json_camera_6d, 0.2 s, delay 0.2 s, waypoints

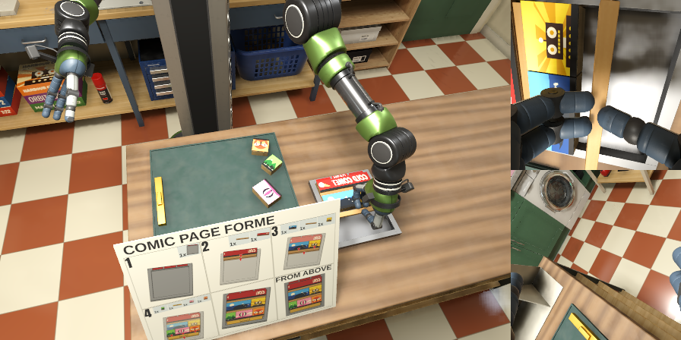R -441 -127 712, -22 98 1, -70 -16 69, 126, tips 0 -75 146, 12 74 147, -12 74 147. L 286 107 843, -8 41 91, 22 90 -38, 3, tips 0 10 129, 12 -10 131, -12 -10 131. Base. Camera 794, 4 -56 -83
{"right": {"position": [-0.441, -0.127, 0.712], "rotation": [-0.677, -0.147, -0.722, -0.703, -0.161, 0.692], "gripper": 0.126, "thumb": [0.000, -0.075, 0.146], "index": [0.012, 0.074, 0.147], "middle": [-0.012, 0.074, 0.147]}, "left": {"position": [0.286, 0.107, 0.843], "rotation": [0.971, -0.172, 0.167, 0.224, 0.897, -0.381], "gripper": 0.003, "thumb": [0.000, 0.010, 0.129], "index": [0.012, -0.010, 0.131], "middle": [-0.012, -0.010, 0.131]}, "base": [0.000, 0.000, 0.000]}

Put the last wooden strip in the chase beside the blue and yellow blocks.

{"right": {"position": [-0.442, -0.127, 0.713], "rotation": [-0.675, -0.143, -0.724, -0.706, -0.158, 0.690], "gripper": 0.126, "thumb": [0.000, -0.075, 0.146], "index": [0.012, 0.074, 0.147], "middle": [-0.012, 0.074, 0.147]}, "left": {"position": [0.285, 0.108, 0.852], "rotation": [0.972, -0.195, 0.132, 0.232, 0.894, -0.384], "gripper": 0.000, "thumb": [0.000, 0.000, 0.122], "index": [0.012, -0.003, 0.127], "middle": [-0.012, -0.003, 0.127]}, "base": [0.000, 0.000, 0.001]}
